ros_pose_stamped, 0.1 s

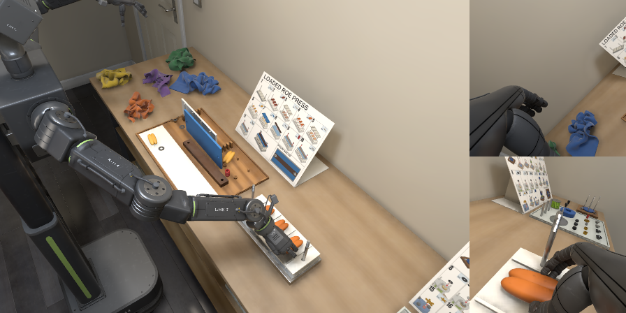R 539 -669 89, 42 1 -91, 4 -100 1, 35, tips 13 14 104, 20 61 105, 5 62 105, -8 35 49, -18 34 44. L 512 345 452, 20 -2 -98, -98 9 -20, 81, tips 13 10 103, 18 -89 104, 3 -90 105, -11 -90 102, -24 -88 86. Base. Camera 72 -1055 1082, 39 58 -71, 83 -55 0
right_pose: {position: {x: 0.5387, y: -0.6694, z: 0.0892}, orientation: {x: -0.976, y: -0.019, z: -0.217, w: 0.001}}
right_gripper: {position: 0.0351}
right_thumb: {thumb_x: 0.0127, thumb_y: 0.0141, thumb_z: 0.1042}
right_index: {index_x: 0.0198, index_y: 0.0614, index_z: 0.1053}
right_middle: {middle_x: 0.0053, middle_y: 0.0623, middle_z: 0.1052}
right_ring: {ring_x: -0.0081, ring_y: 0.0349, ring_z: 0.0487}
right_little: {little_x: -0.0184, little_y: 0.0342, little_z: 0.0438}
left_pose: {position: {x: 0.5118, y: 0.3449, z: 0.4523}, orientation: {x: -0.669, y: 0.737, z: -0.074, w: 0.065}}
left_gripper: {position: 0.0806}
left_thumb: {thumb_x: 0.0126, thumb_y: 0.0103, thumb_z: 0.1033}
left_index: {index_x: 0.0177, index_y: -0.0890, index_z: 0.1043}
left_middle: {middle_x: 0.0033, middle_y: -0.0895, middle_z: 0.1052}
left_ring: {ring_x: -0.0105, ring_y: -0.0901, ring_z: 0.1021}
left_little: {little_x: -0.0237, little_y: -0.0879, little_z: 0.0857}
base: {forward: 0.0000, left: 0.0000, turn_left: 0.000}

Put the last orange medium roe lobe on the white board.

right_pose: {position: {x: 0.5394, y: -0.6694, z: 0.0882}, orientation: {x: -0.973, y: -0.019, z: -0.228, w: 0.004}}
right_gripper: {position: 0.0204}
right_thumb: {thumb_x: 0.0136, thumb_y: 0.0214, thumb_z: 0.1034}
right_index: {index_x: 0.0199, index_y: 0.0576, index_z: 0.1042}
right_middle: {middle_x: 0.0053, middle_y: 0.0587, middle_z: 0.1041}
right_ring: {ring_x: -0.0082, ring_y: 0.0350, ring_z: 0.0487}
right_little: {little_x: -0.0181, little_y: 0.0344, little_z: 0.0445}
left_pose: {position: {x: 0.5117, y: 0.3449, z: 0.4523}, orientation: {x: -0.669, y: 0.737, z: -0.075, w: 0.065}}
base: {forward: -0.0002, left: 0.0000, turn_left: 0.000}
